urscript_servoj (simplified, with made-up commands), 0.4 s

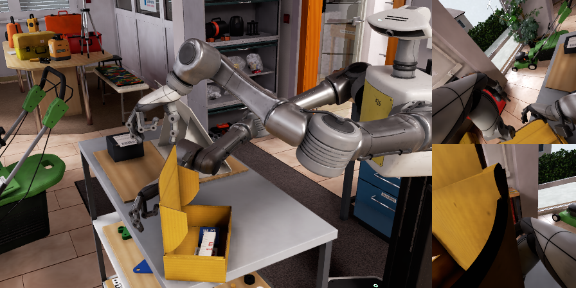R joints 74 6 -64 55 55 -32 77, 781 259 57, -9 72 -69, 99 12 -1, 58, tips 12 13 134, 25 88 136, 7 88 135, -11 43 72. L joints 85 58 -56 92 71 -80 44, 758 249 306, 4 -1 -100, -99 13 -4, 65, tips 12 -10 134, 26 -91 135, 6 -92 135, -11 -43 71. Torso joints 666. Base. Camera 625 1207 692, -2 -92 -39, -100 3 -2
right: servoj([1.2845, 0.0996, -1.1166, 0.9529, 0.9558, -0.5666, 1.3433])
right: rq_move(112)
right: set_thumb([0.012, 0.013, 0.134])
right: set_index([0.025, 0.088, 0.136])
right: set_middle([0.007, 0.088, 0.135])
right: set_ring([-0.011, 0.043, 0.072])
left: servoj([1.4881, 1.0140, -0.9809, 1.6039, 1.2358, -1.3936, 0.7766])
left: rq_move(96)
left: set_thumb([0.012, -0.010, 0.134])
left: set_index([0.026, -0.091, 0.135])
left: set_middle([0.006, -0.092, 0.135])
left: set_ring([-0.011, -0.043, 0.071])
set_torso([0.666])
set_base([0.000, 0.000, 0.0000])

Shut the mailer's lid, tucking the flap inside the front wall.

right: servoj([1.2842, 0.0990, -1.1173, 0.9513, 0.9560, -0.5650, 1.3387])
right: rq_move(111)
right: set_thumb([0.013, 0.013, 0.134])
left: servoj([1.4840, 1.0100, -0.9844, 1.6018, 1.2162, -1.3826, 0.7807])
left: rq_move(97)
